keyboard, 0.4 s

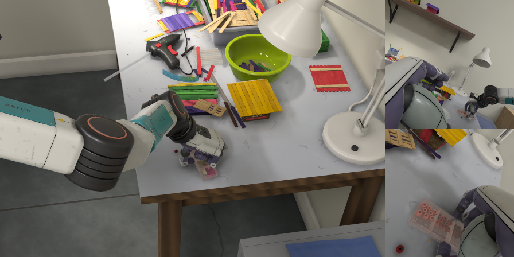R 63 1098 1007, -5 100 -2, 96 5 28, 12, tips 17 24 106, 20 70 103, 7 31 72, -8 28 67, -17 30 58. L -447 876 1127, 72 25 -64, -69 33 -65, 93, tips 15 10 122, 21 -103 119, 4 -105 123, -13 -106 119, -28 -102 98. Camera 1097, 3 70 71, 100 -4 0

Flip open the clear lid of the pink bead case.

R> w3 z3 thumb -1 -18 7 index 0 13 5 middle 0 1 3 ring 0 1 2 L> a1 w1
